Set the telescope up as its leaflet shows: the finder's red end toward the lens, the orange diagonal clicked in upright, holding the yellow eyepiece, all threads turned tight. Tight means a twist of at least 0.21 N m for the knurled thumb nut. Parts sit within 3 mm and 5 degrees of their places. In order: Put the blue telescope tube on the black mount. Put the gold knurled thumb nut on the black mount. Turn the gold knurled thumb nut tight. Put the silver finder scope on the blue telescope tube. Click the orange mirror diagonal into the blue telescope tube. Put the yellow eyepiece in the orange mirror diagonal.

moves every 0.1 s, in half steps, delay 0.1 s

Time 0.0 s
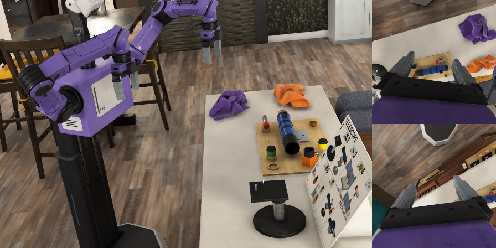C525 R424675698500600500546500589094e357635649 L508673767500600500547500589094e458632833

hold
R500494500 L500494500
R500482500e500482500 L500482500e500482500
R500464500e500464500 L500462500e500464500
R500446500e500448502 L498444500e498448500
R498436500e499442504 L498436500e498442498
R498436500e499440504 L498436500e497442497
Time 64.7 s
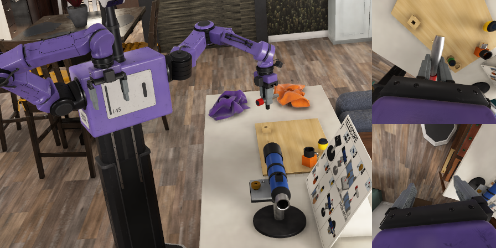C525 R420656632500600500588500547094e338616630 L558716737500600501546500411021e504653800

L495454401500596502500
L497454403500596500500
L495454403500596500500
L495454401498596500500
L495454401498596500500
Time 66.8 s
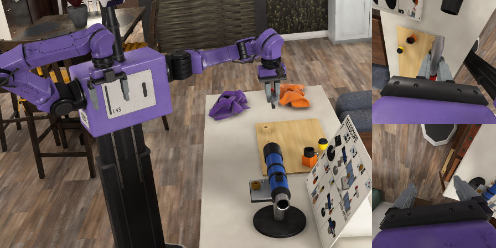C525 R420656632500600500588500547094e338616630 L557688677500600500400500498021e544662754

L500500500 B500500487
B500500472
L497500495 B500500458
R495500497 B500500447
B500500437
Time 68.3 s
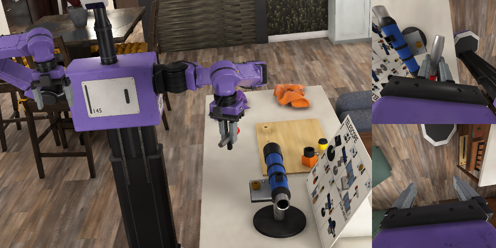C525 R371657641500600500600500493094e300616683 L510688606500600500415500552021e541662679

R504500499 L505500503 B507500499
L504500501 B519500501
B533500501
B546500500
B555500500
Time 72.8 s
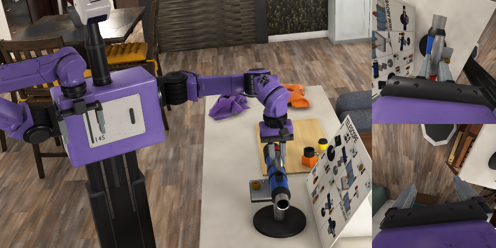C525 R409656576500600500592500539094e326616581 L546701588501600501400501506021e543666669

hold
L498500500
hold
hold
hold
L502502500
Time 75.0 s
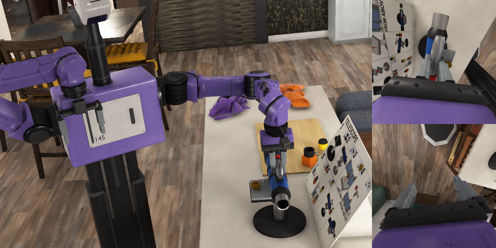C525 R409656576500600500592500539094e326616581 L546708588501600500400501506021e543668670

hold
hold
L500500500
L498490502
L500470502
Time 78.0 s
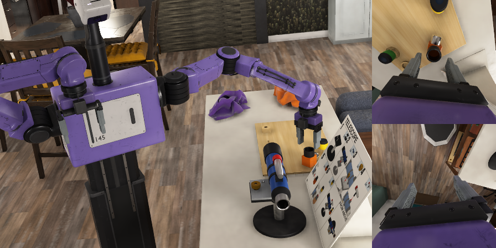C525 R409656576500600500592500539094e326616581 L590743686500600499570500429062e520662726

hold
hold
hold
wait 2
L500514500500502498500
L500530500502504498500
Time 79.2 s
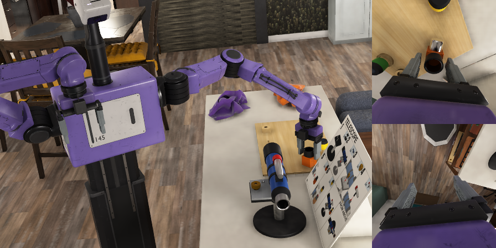C525 R409656576500600500592500539094e326616581 L590756686500600500568500427062e523664723

L500540502
L500524502
hold
L500504500
hold
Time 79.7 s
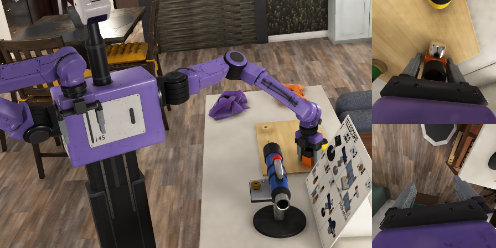C525 R409656576500600500592500539094e326616581 L590762686500600500568500427062e526666721

hold
L500500500500500500460
L500500500500500500460
L500500500500500500460
L500500500500500500490
L500500500500500500490
L500500500500500500490
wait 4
L500476500
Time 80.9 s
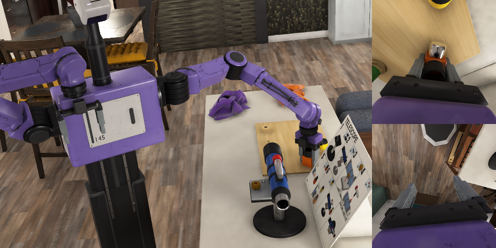C525 R409656576500600500592500539094e326616581 L590763686500600500568500427046e526666721

L500448500
L499406496
R502502500 L498374489500498500500
R516510501497494497500 L497352475500496500500
R538522504493488496460 L499344457500494500500
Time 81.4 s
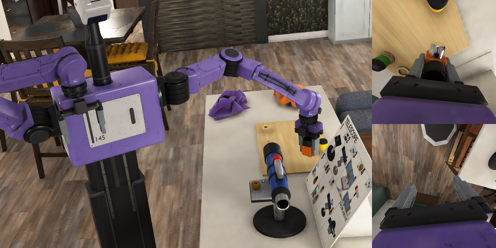C525 R409657576500600499592500540094e327616580 L590744685501600500569499428046e521662725

R570538507487478493460 L499350430502490502500
R600552510481472492460e571498464 L498362405502486502500
R620562514478466487460e589502458 L498384379502484502500
R632566515479462485460e597508458 L496406360500480502500
R635568517479460483478e603512461 L494430343500478500500
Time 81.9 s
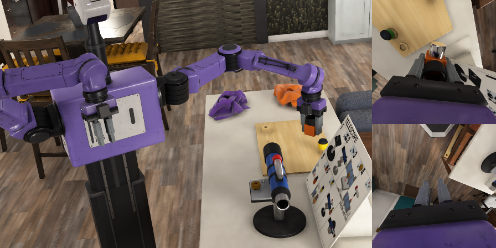C525 R428667578507599488583501556012e341615574 L590718666500600501576500435046e526658720

R635568517480460481500e604518464 L491448336500476500500
R637568520480460479500e604526465 L488462331500476500500
R637568520480460477500e603534469 L484468331498476500500
R638570522481460475500e602542473 L476472331498476500500
R638568522483460476500e601548477 L465474333498474500500
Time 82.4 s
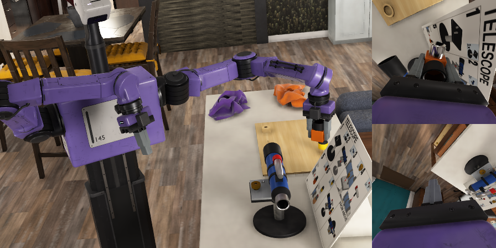C525 R456681582523595479565501576000e363620568 L588709632500600501586500448046e538662699

R638568522483460474500e598554481 L454474334500474500500
R638566522485460474500e595562486 L446472337500474500500
R636566524486460472500e590568489 L437472341500474498500
R638566524488460473500e588576493 L430472345500474498500
R638566526490460471500e583582496 L420472349498476498500
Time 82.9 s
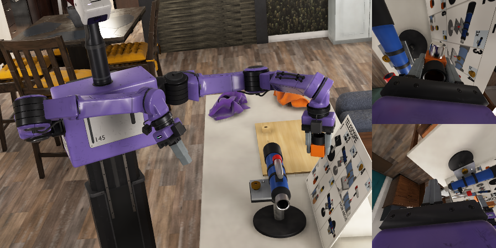C525 R481693586542588479544500590000e380629566 L579704602500600501593501463046e543666678

R636566526490460471500e582590502 L411474354498476500500
R636568526492462472500 L404476358498476500500
R632568525494464472500 L400482359500476500500
R620566522495468474500e565590520 L399498363500476500500
R604564519496474479500e558582525 L401518366500476500500
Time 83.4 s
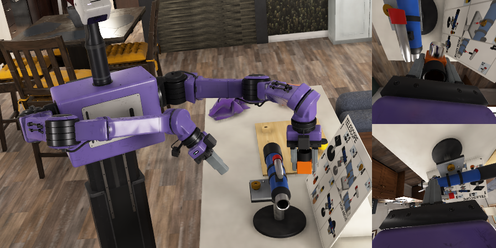C525 R511708592563577490517500599000e399650568 L560700569500600501598501481046e538664647

R587562513498480483500e551576528 L408552377498478498500
R576560508497484487500 L419584392498482498500
R567562504498488489500 L441612424498486500500
R559566501 L465620453
R549562501 L486600491e496546499
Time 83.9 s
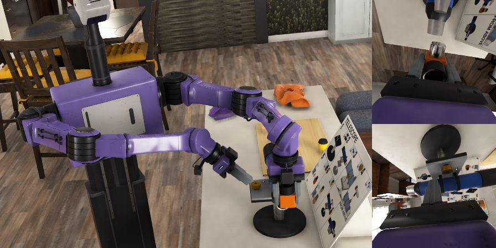C525 R526720594570572496506500600000e408661573 L545714549500600502600500493046e530667631

R539552500 L497566516
R525534499 L501532523
L500512516
R504506499 L498504508
hold
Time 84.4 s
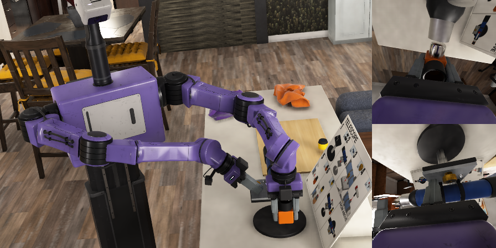C525 R532728594570571496505500600000e413669580 L545725551500600500600500494046e530673633

hold
hold
hold
hold
hold
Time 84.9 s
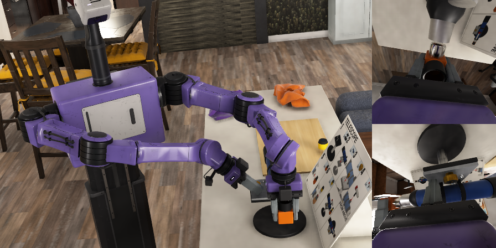C525 R532728594571571496505500600000e414669580 L544725551500600501600500494046e531673634

hold
L500500502
L499504506500498498500
L500506510
L499506512
L499502512
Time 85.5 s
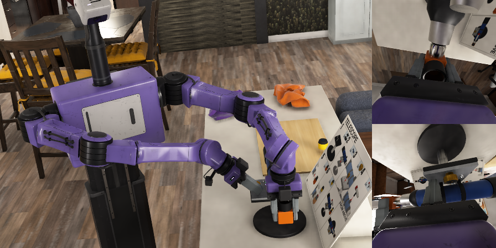C525 R532728594571571496505500600000e414669580 L544726552501600501600499495046e531673635

L499502514
L501500515
L500500516
L500498516
L500498516
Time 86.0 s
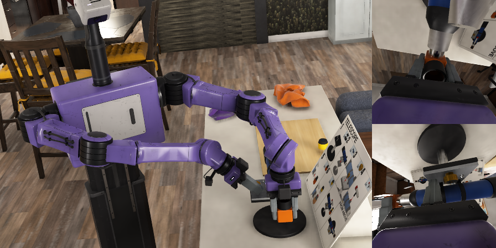C525 R532728594571571496505500600000e414669580 L545726555501600501600499495046e533673638

L499498514
L499498514
L499498512
hold
hold
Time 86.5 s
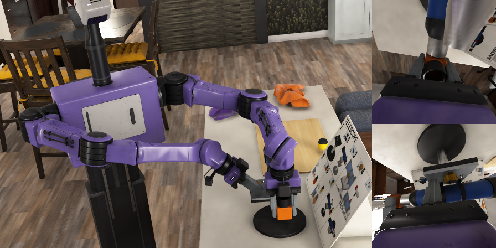C525 R532728594571571496505500600000e414669580 L545726558501600501600500495046e535673641

hold
R498506502
R498510502 L500498502
R497516503 L499498504
R500514502 L499498506
R500514502 L500498508
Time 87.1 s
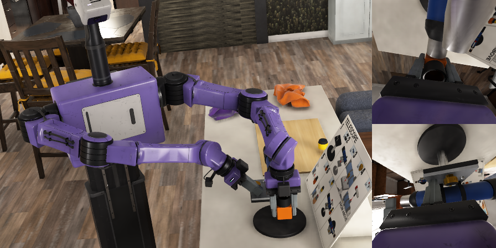C525 R532730594571570496505500600000e414669580 L545726558501600501600499495046e535673641

R500516502 L500498510
L499498514
R498518502 L500498516
L500498518
L500500518
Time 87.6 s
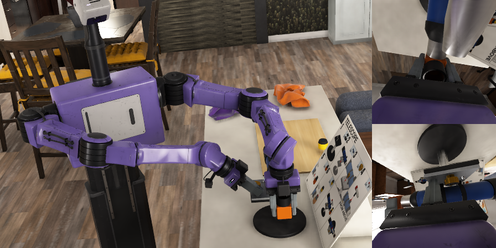C525 R532730593572570496506499600000e413669580 L545726558501600500600499495046e536673643

R501518504 L500498518
R501518506
L503498513
L503500505
L502500500
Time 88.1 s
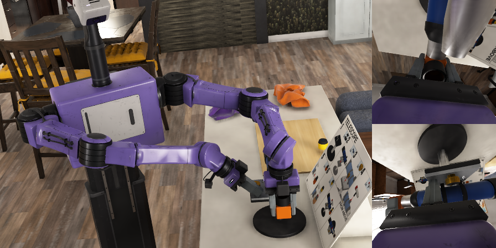C525 R532730593572569496506499600000e413669580 L544726559501600500600499495046e536673643

L502498498
R500518502 L501498496
L502498498
hold
R500518498 L502498498
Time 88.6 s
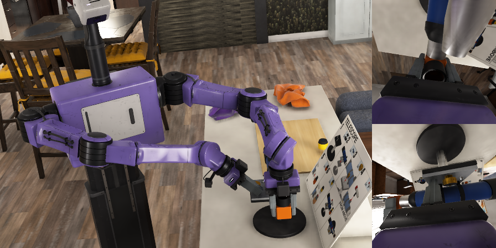C525 R532730595572570496505500600000e414669580 L544726559501600501600499495046e535673641

Le498508500
R500518498e503514505
Re500516502
hold
R500518500 L502498498
hold
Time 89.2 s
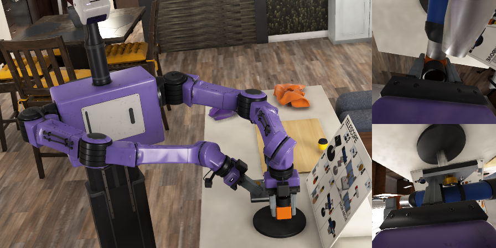C525 R532730594572569496505500600000e413671580 L544726559501600501600499495046e535675641

hold
L501498494
hold
hold
hold
hold
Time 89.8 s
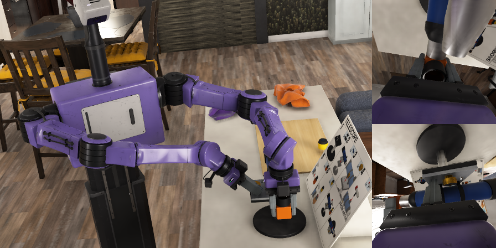C525 R532730595572570496505500600000e413671580 L544726559501600501600499495046e535675641

R501510496 L501498496
R501502496 L502498500500500500516
R500496498
R500490498
hold
hold
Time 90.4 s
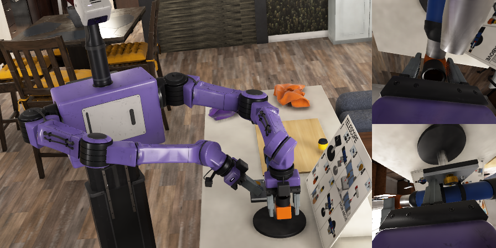C525 R532729594571571496506500600000e413670580 L545726558501600501600499495062e535674641

hold
hold
hold
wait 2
R485486501 L500476500
R471472502 L500450500
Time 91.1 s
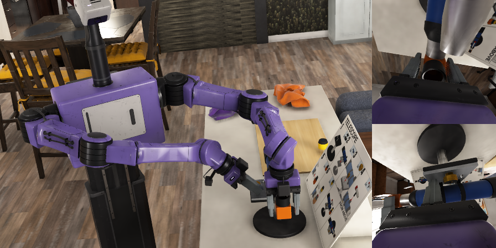C525 R532728594571571496505500600000e413669580 L545726558501600501600499495062e535674641

R446454503 L500408500
R423444506e439450442 L499378504
R402440507e422446434 L507358522
R388440508500500500540e414446436 L518358547500500500495e517442534
R385446510500500500540e412448444 L536392586e530460568
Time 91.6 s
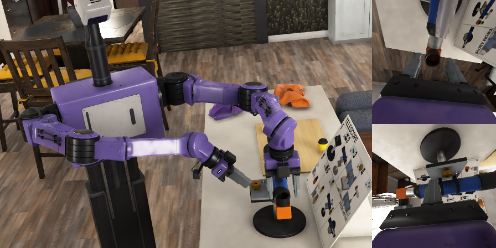C525 R521720594571570496506500600000e405661571 L545708559501600501600499495062e536666641

R391454511500498502540e416454453 L553432620500498502500e536480604
R414464510500498502540 L565474643e538500633
R437474507500500502540 L568502654502496502500
R462486504502500502521 L568524656
L567534654502496500500
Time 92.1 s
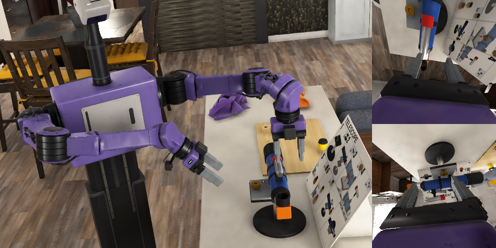C525 R501711596571570496505500600083e389653561 L555694582501600499600499496057e542661662

R492498500 L567544654
R496500501500500500500 L567550652
L565554651502498500500
R500500500 L565556650
L563558649502498500500
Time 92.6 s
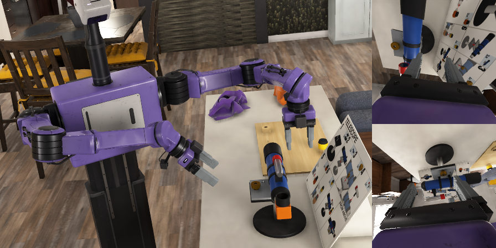C525 R499710596571571496505500600093e387652561 L569704616501600500600499498057e539663696

L564558647500496502500
L564560647e456492589
L564560647
L564560647500498500500
L564560647
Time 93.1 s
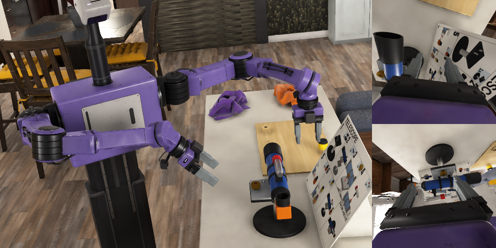C525 R499710596571571496505500600093e387652561 L582716646499600499600501500057e531662714

L562560645500496498500
L562562645
L562562647
L562564647500498500500
L564564645
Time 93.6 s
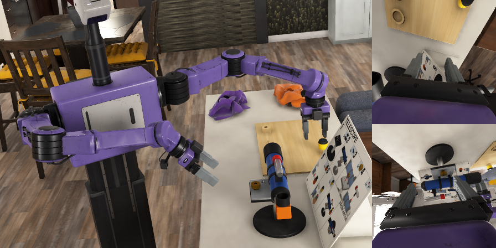C525 R499710596571571496505500600093e387652561 L594727673500600499600500502057e525663721

L563566643500496498500
L559564634
L552562618
L538554586
L525546553
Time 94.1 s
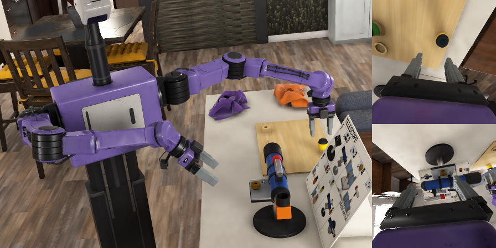C525 R499710596571571496505500600093e387652561 L606742703499600499600501503057e527667719

L513530525
hold
hold
hold
hold
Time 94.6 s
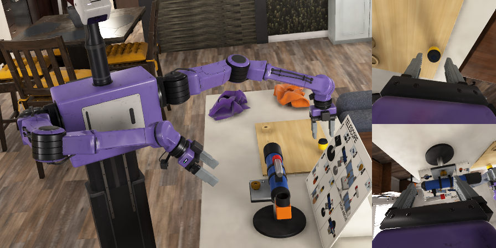C525 R499710596571571496505500600093e387652561 L609747708500600500600500503057e528668717

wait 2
L500514498
L500528498
L500546498502500502500
L500552500
L500548500
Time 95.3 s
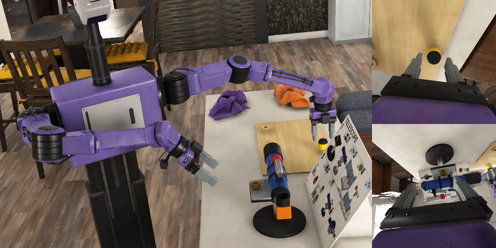C525 R499710596571571496505500600093e387652561 L609751708500600500600500503057e530669715

L500538500
L500522500
hold
hold
hold
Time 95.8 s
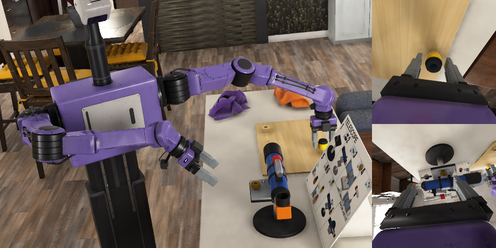C525 R499710596571571496505500600093e387652561 L609758708499600500600501503057e532670712

hold
L498500500500500498460
L498500500500500498460
L498500500500500500461
hold
hold
